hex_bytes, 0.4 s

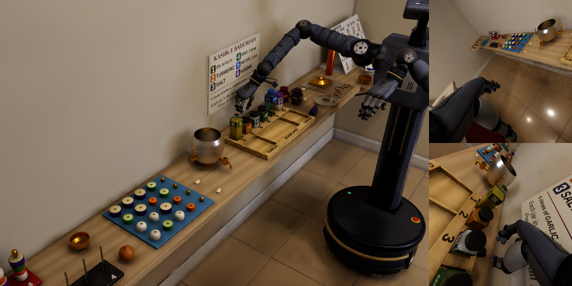R 161 1090 2054, -12 98 14, -76 0 -65, 34, tips 15 22 124, 24 71 126, 7 72 125, -10 40 66, -22 39 60. L 609 825 1548, 0 100 0, 86 0 51, 96, tips 15 12 123, 21 -106 124, 4 -106 125, -13 -107 122, -28 -104 102. Base. Camera 1192, 1 53 85, 100 -1 0

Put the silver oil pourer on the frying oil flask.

82F8079397D47FB761A5E800800800800800800800800800800800800800800800800800800800800800000800800800800800800800800800800800800800800800800800800
